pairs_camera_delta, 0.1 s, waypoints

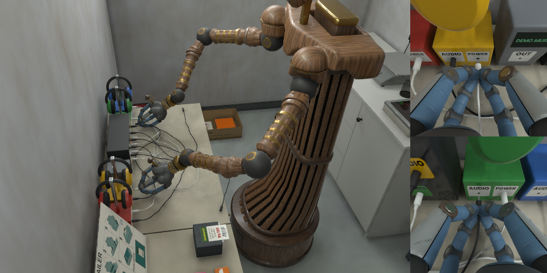R -383 -85 2199, -80 53 27, 30 -4 95, 5, tips 0 -11 177, 10 1 176, 2 13 178, -13 -2 178. L -304 247 1788, -80 53 27, -51 -85 13, 4, tips 0 10 178, 10 -1 177, 2 -13 178, -12 2 178. Base. Camera 1381, 1 -77 -63

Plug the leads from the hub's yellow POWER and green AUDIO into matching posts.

R: position x=-10 y=+5 z=+4 rotation rx=+0.3 ry=+0.7 rz=+0.1 grip=-5 thumb thumb_x=+0 thumb_y=+7 thumb_z=-4 index index_x=-10 index_y=-1 index_z=-6 middle middle_x=-2 middle_y=-13 middle_z=-7 ring ring_x=+13 ring_y=+2 ring_z=-7 | L: position x=-8 y=+4 z=+1 rotation rx=+0.0 ry=+0.1 rz=-0.1 grip=-4 thumb thumb_x=+0 thumb_y=-8 thumb_z=-5 index index_x=-11 index_y=+1 index_z=-7 middle middle_x=-2 middle_y=+14 middle_z=-8 ring ring_x=+15 ring_y=-2 ring_z=-8 | base forward=+0 left=+0 turn_left=+0.0
